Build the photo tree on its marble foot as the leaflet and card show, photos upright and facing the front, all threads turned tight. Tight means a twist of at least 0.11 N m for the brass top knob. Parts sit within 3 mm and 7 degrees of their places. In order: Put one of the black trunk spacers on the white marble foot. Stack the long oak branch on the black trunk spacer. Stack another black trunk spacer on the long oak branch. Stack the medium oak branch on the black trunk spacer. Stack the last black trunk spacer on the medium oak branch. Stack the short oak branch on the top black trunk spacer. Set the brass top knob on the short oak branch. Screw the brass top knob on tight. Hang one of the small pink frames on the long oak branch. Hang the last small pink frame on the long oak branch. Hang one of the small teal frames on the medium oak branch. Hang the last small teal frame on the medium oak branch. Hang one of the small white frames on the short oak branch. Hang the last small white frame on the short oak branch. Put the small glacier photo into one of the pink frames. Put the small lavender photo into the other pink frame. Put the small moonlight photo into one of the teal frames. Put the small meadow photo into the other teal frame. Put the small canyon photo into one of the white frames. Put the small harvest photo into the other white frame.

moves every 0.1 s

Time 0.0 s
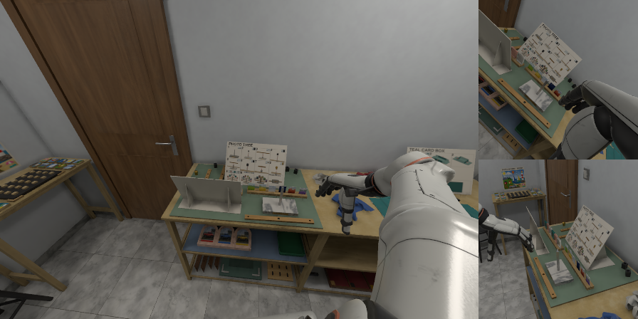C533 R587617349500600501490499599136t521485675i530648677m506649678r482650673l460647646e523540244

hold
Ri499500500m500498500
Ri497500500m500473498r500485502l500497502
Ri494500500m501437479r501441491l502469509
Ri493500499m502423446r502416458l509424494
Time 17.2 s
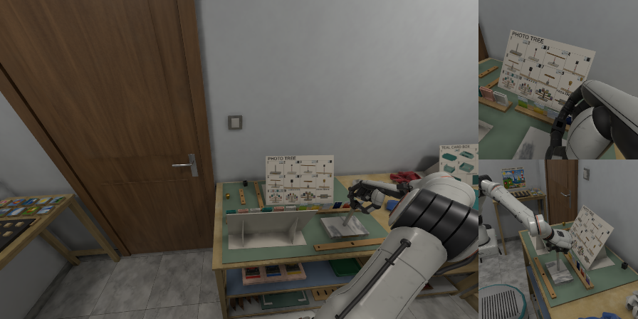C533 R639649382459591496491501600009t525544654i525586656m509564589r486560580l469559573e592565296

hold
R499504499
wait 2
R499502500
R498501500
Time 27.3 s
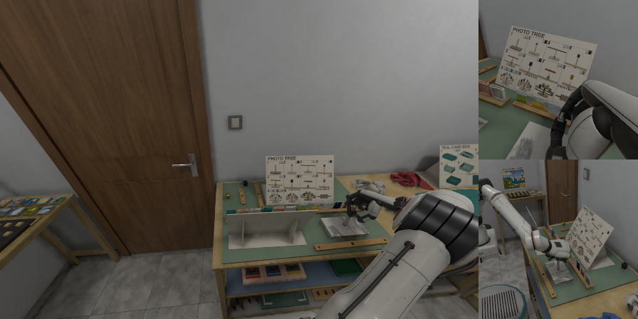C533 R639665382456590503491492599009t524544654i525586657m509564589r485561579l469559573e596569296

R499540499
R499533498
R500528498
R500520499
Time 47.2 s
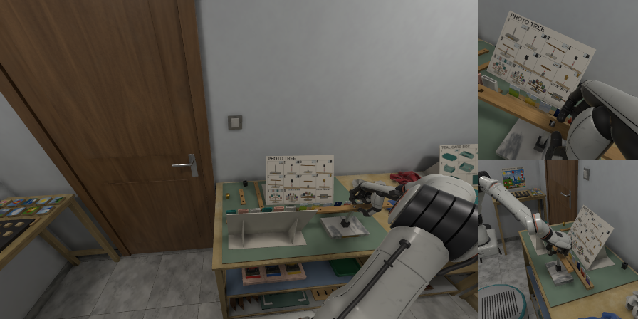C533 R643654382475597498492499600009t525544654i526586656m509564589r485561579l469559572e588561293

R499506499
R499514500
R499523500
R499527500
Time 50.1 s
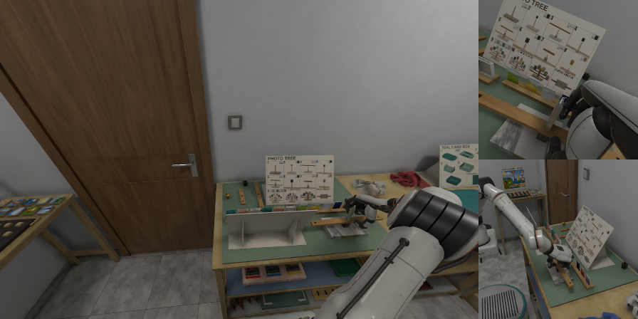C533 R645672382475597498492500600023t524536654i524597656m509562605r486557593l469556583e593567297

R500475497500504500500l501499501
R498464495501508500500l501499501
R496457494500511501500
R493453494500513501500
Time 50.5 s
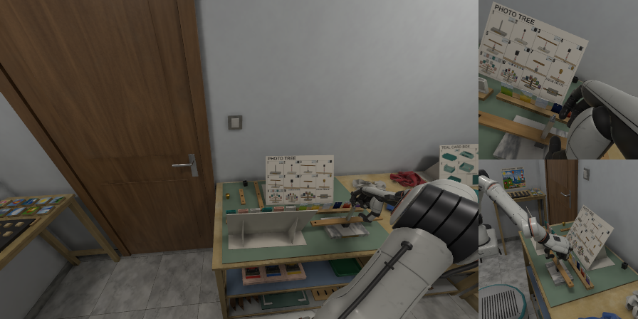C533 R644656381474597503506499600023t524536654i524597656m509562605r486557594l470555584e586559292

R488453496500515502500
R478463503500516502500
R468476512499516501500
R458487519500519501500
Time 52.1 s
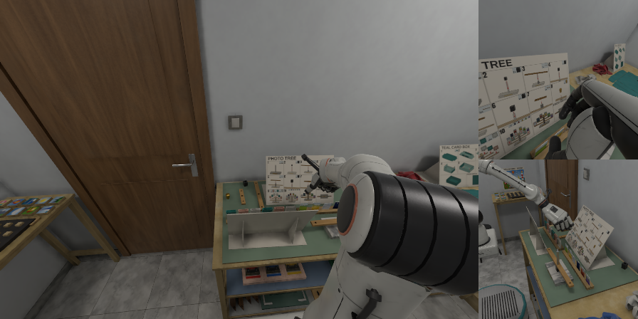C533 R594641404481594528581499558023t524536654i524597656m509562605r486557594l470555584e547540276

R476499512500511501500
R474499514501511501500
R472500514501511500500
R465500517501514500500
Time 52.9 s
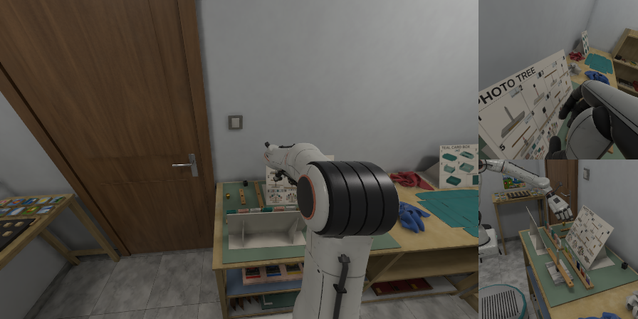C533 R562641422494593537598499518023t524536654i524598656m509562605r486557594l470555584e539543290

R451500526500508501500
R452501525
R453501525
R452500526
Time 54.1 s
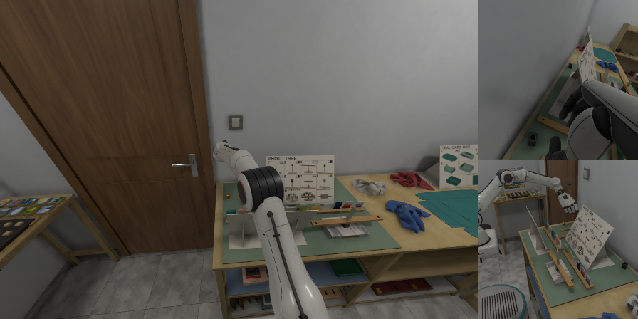C533 R511657451496593537599500513023t524536654i524598656m509562605r486557594l470555584e516570324

R503547506
R504543506
R504536506
R503528506
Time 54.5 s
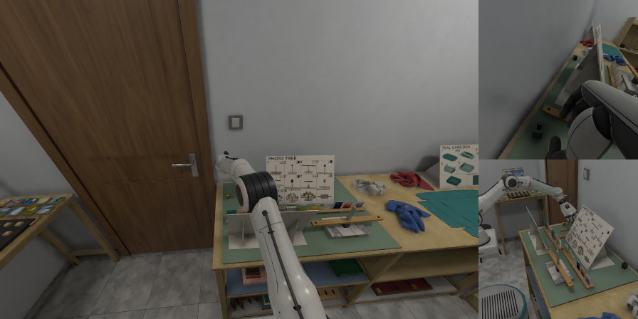C533 R512675454495593537599500513023t524536654i524598656m509562605r486557594l470555584e515579330

R502520506
R501511503
hold
R501498499
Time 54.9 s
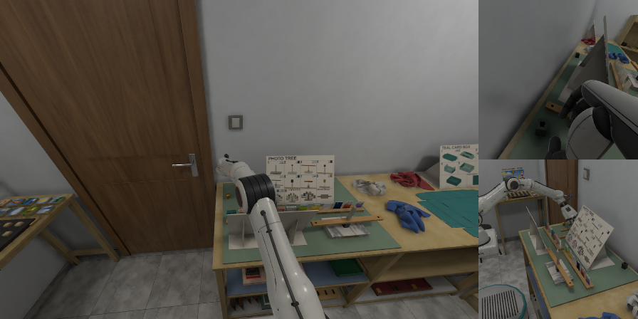C533 R512679456495593538599500513023t524536654i524598656m509562605r486557594l470555584e514583332

hold
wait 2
R502499499
R503499499
hold
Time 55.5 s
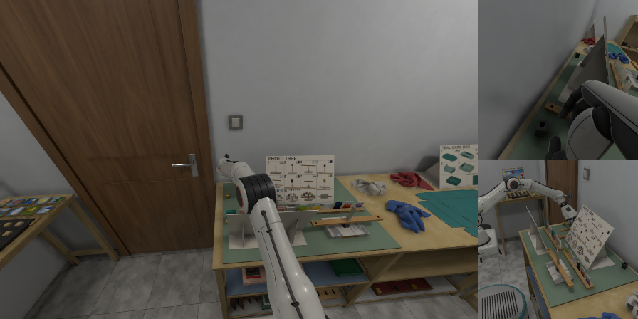C533 R512680456495593538599500513023t524536654i524598656m509562605r486557594l470555584e515582332

hold
hold
R506500501500496500500
R510502504500491500500
R507507508500486500500
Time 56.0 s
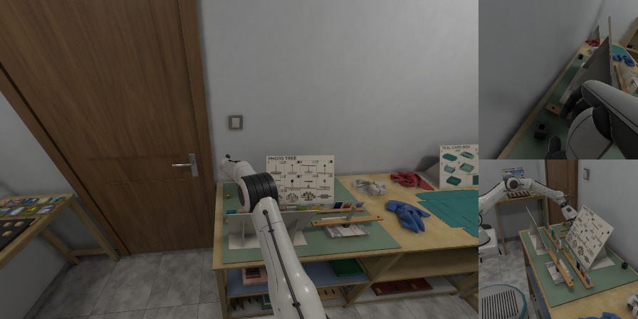C533 R514680457493593537598500520023t524536654i524598656m509562605r486557594l470555584e517581332

R499512512499485500500
R497514514500488500500
R496512514501494501500t500503500i500498500
R496510511t501505500i501495500
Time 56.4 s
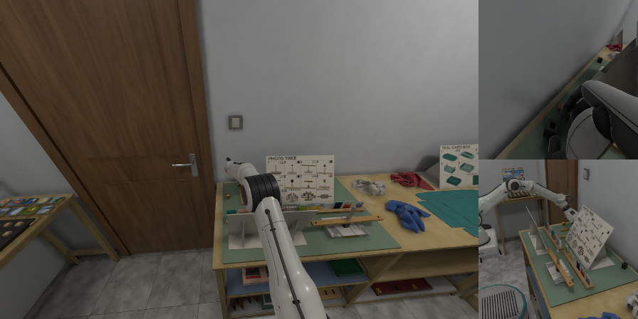C533 R513686463487593535593500536022t524536654i524597656m509562605r486557594l470555584e518584334

R497507508500499500500
R498503504t500503500i500495500
Ri500495500
Rt500502500
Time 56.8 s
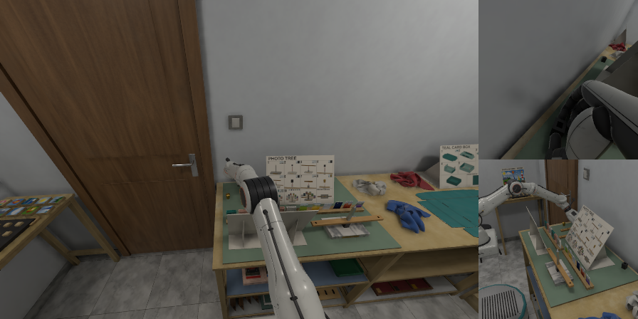C533 R512688465486593534593500537014t524541655i524591656m509562605r486557594l470555584e518588336

Rt500502500i501495500
Rt500503500i501495500
Rt500504500i501495500
Rt500501499i500498499
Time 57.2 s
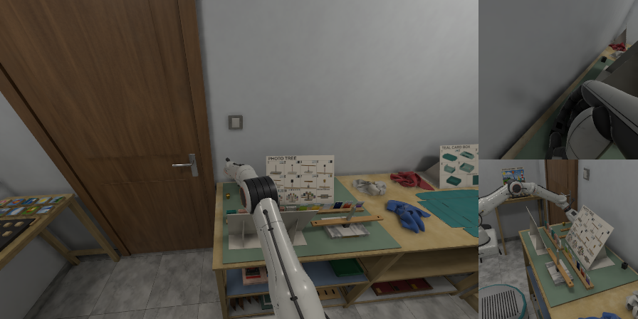C533 R512688465486593534593500537010t524543655i525587657m509562605r486557594l470555584e518588336

Rt501506497i501494496m500500497r500501497l500501497
R501497499t501511495i502489494m500499495r500500496l501501496
R502487496t501512495i502489494r500500496
R504475491500499500500t501513496i502487495m500500495r500500496l501501496
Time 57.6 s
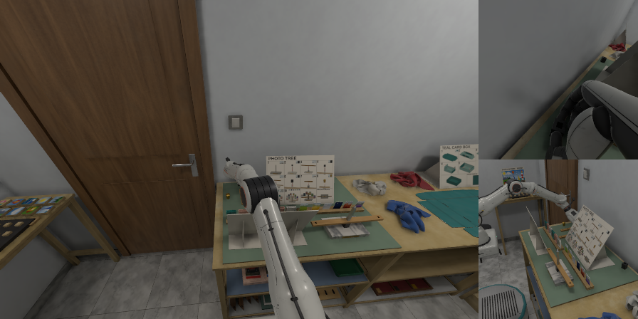C533 R512686465486593535593500537008t525544653i526586656m509561601r486557590l470556581e518586335

R506467483500496500500m500500495r500500496
R509464476500495500500r500501496l501501497
R511460469500494500500m500500496r500501496l500501497
R512458466499492500500i502487493m500500496r500501496l500501497
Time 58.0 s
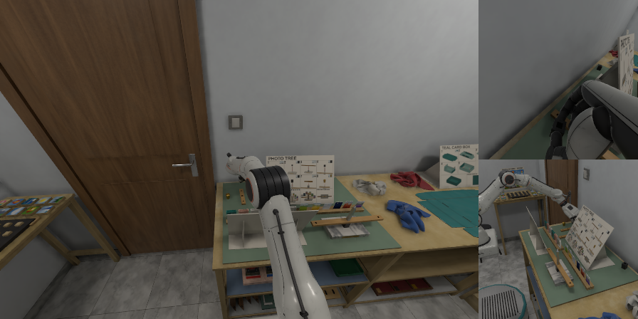C533 R515671455484593534590499543008t524544654i525586657m509561595r486558585l470558577e522569325

R513457464499491500500
R513458464499491500500m500501496r500501496l500501497
R513458465499491500500
R513457465499490500500
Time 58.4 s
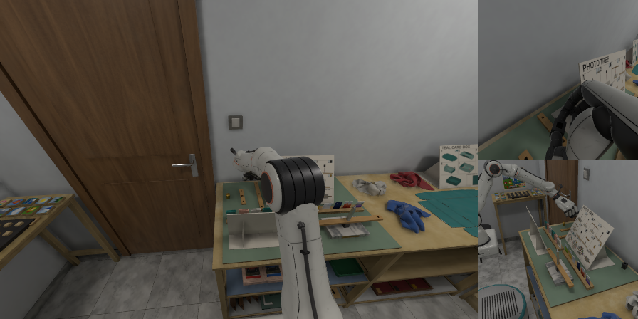C533 R520652440480592532583499555008t524544654i525586657m509562590r486558581l469559573e529551306

R512457465498490500500m500502499r499502499
R513457465498489500500
R515460465499489501500
R519462464499489501500
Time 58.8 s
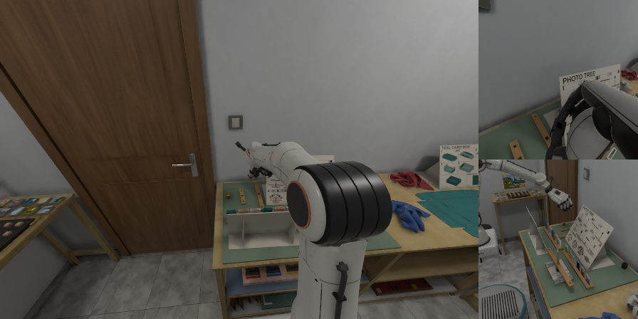C533 R526634425475593529574499568009t524544654i525586657m509564589r486560580l469559573e535541285

R527469464499488500500
R535479466499488500500
R537489470499489501500
R536496475499491501500
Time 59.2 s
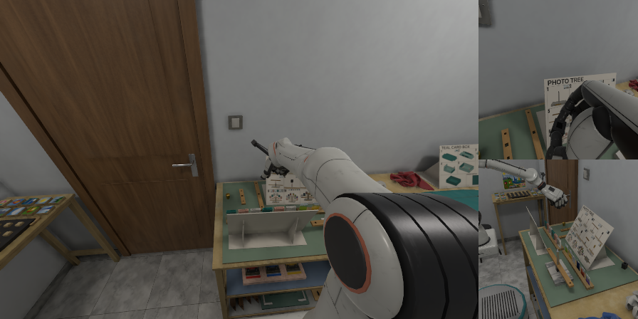C533 R539625410471593524561499579009t524544654i525586657m509564589r486560580l469559573e539538267

R536499478499491500500
R535499479499491500500
R534499478499491500500
R534500478499491500500
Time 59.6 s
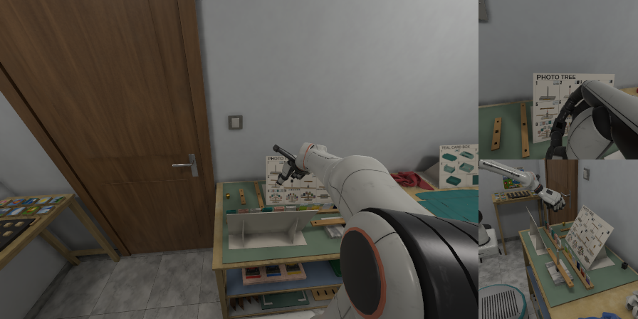C533 R554625401468593519549499587009t524544654i525586657m509564589r486560580l469559573e539538261

R536500477499491500500
R539499476500491500500
R543499473500489499500
R544500472500488499500
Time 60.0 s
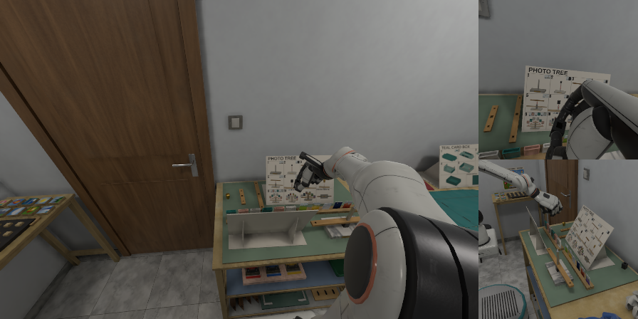C533 R571625390466593514536499593009t524544654i525586657m509564589r486560580l469559573e540538261

R547500471499488500500
R548501473499489500500
R550504479499489500500
R553507485499489500500
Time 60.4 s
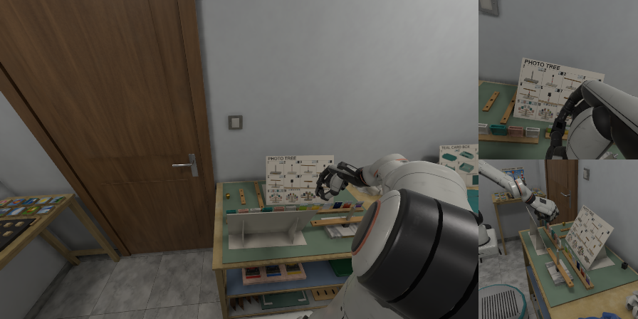C533 R593625379464593509520498598009t524544654i525586657m509564589r486560580l469559573e547538268

R553511495499490500500
R554513501498490500500
R553514505498490500500
R554514506499491500500
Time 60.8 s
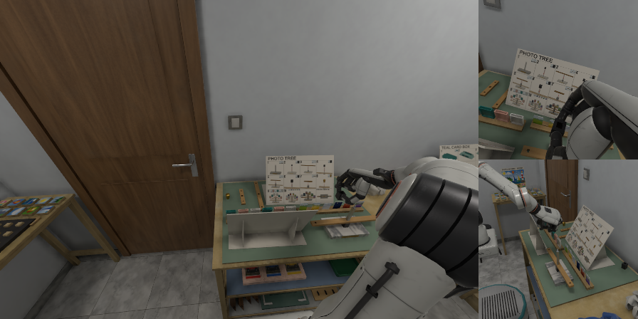C533 R616630378463593502504499600009t524544654i525586657m509564589r486560580l469559573e566545281

R551514506500492500500
R548513506500493499500
R542514505500495499500
R533515504501496500500
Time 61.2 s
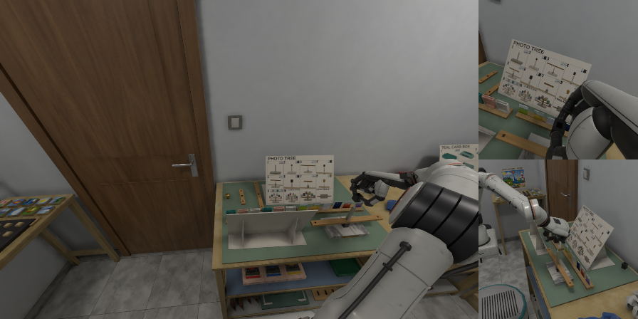C533 R638636381463593497493500600009t524544654i525586657m509564589r486560580l469559573e586559292

R522516502
R513515501500499499500
R505508500
hold
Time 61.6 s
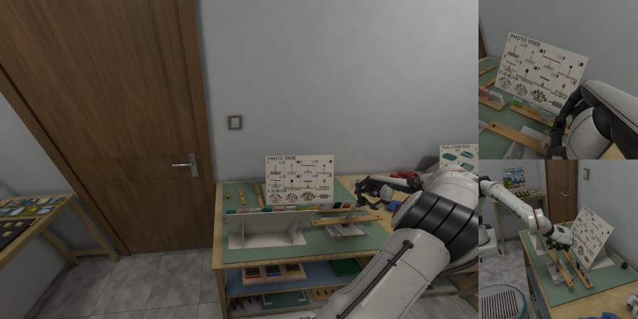C533 R645643382463593497490500599009t524544654i525586657m509564589r486560580l469559573e593566295

hold
hold
hold
hold
R497499500
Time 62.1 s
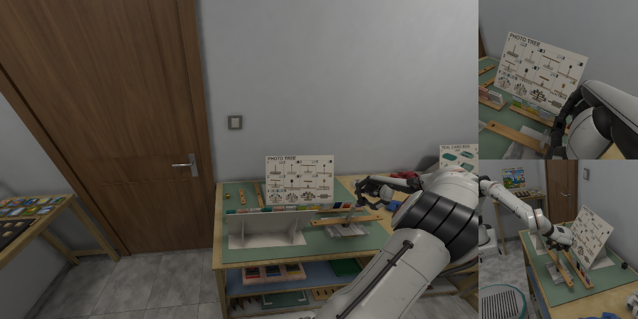C533 R645642382463593497490499600009t524544654i525586657m509564589r486560580l469559573e593565295

hold
hold
hold
R492501498500501500500
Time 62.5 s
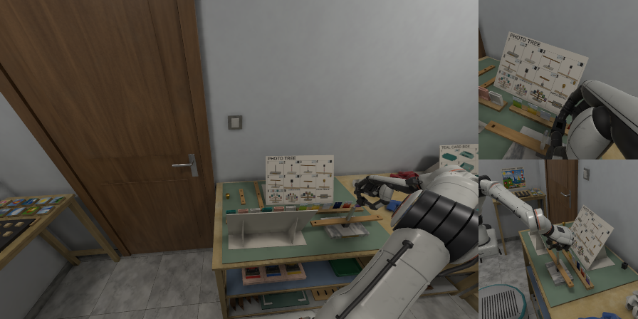C533 R645642382463593497490499600009t524544654i525586657m509564589r486560580l469559573e592565295

R485503498
R485503499
R489503499
R494506499500501500500
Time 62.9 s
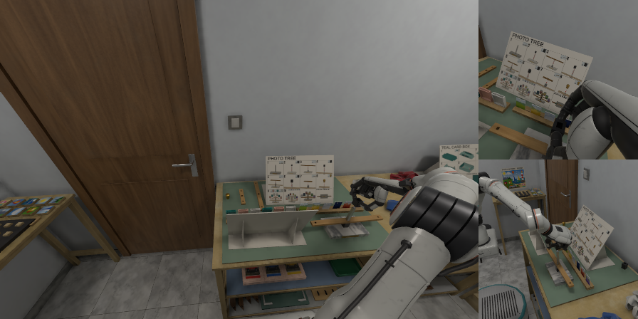C533 R639644382463593497491499600009t524544654i525586657m509564589r486560580l469559573e589561293

R498509499
R499508499
R499506499
R499505499
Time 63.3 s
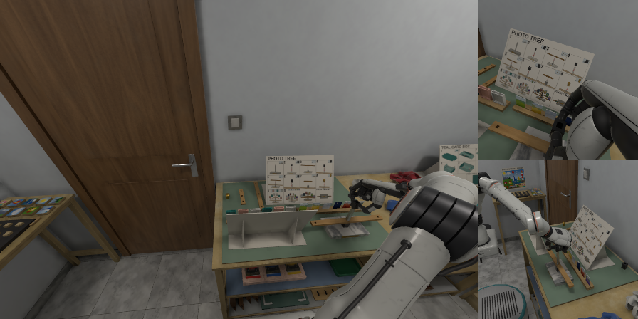C533 R639648381463593498492499600009t524544654i525586657m509564589r486560580l469559573e589562294

R499504500
R499503500
R498502499
R498501499
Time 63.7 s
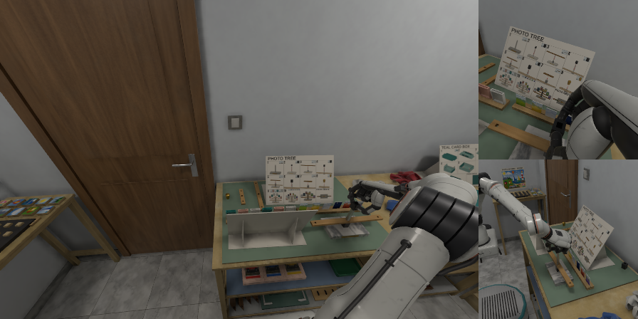C533 R639650382463593498492500600009t524544654i525586657m509564589r486560580l469559573e589562294

hold
hold
R499508500
R500519500
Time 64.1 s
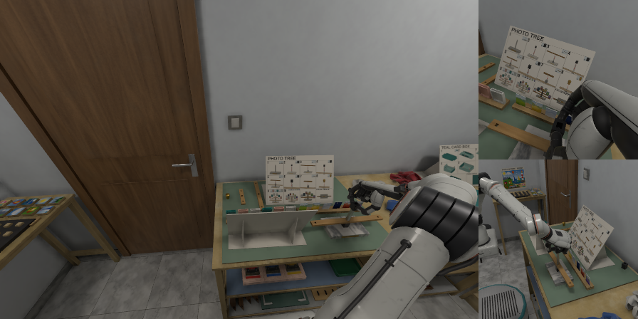C533 R639651382463593498492499600009t524544654i525586657m509564589r486560580l469559573e590563294

R499529500
R499532500
R499532500
R499527500
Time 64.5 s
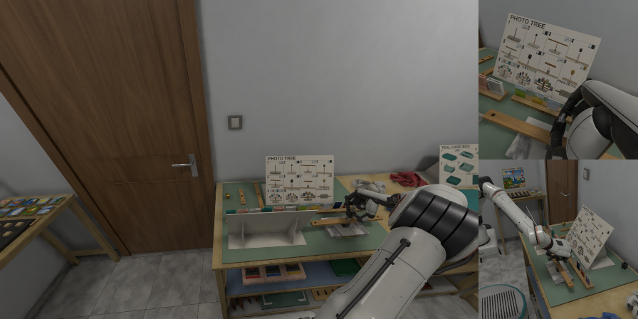C533 R639665382463593497492500600010t525544654i525586656m509564589r486560580l469559573e593567296

R498520500
R499515500
R499507500
hold
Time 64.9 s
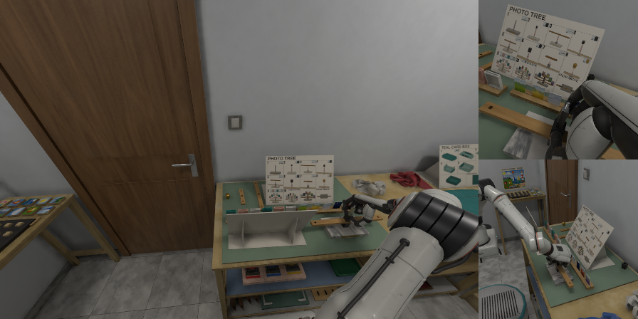C533 R639671382463593498492499600010t525544654i525585656m509564589r486560580l469559573e595569298

hold
R499501500t501506498i501493497
Rt500500501i500499500
Rt500499500i500501500
R499500499t500499500i500502500
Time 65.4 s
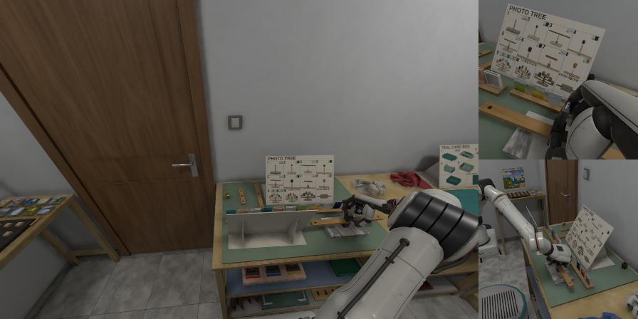C533 R639672382463593498492499600012t525542655i525586656m509564589r486560580l469559573e595569298

R501496499t500499499i500503500
R503492500t500498500i500503500
R506487500t499492500i499510500m500498506r500499502l500499502
R507485500m500497510r500498509l501497508
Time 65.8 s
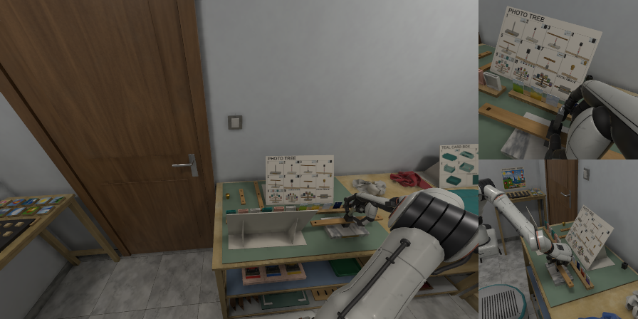C533 R641668382463593498492499600020t524537654i525594656m509563593r486559581l469558574e595569297

R504489500t499495500i499506500m500497511l500499506
Rt499500500m499500509r500499504l500499503
R499499499t500502500m499501506r500500503l500500502
Rr500500503
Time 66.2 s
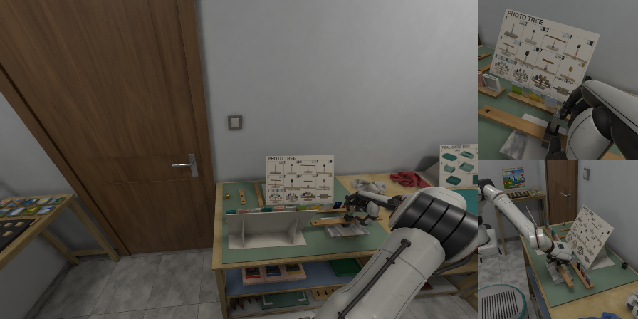C533 R642667382463593498492499600023t524535654i524597656m508562604r486558589l469557580e595569297

R500497499m500500502r500500503l501500502
R501488499r500500503l501500502
R502476499501501499500l501500502
R500465500501502497500r500499502l500500502
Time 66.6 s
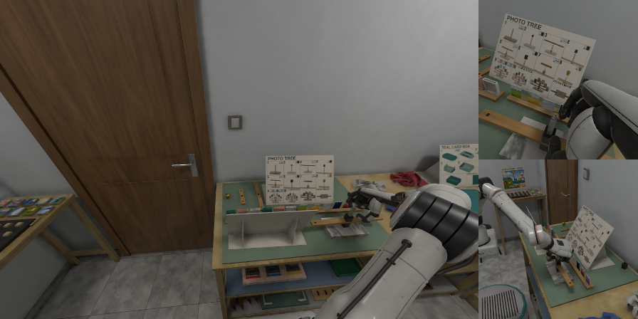C533 R643660382464593499493499600022t524536654i524597656m509562605r486558593l470556583e594567296

R495461500500502497500t499497500i499503500l500499502
R485463504500502497500t496492508i498507507
R475471508500503496500t495489516i497513518l501499501
R462483512500503495500t499488519i499509518
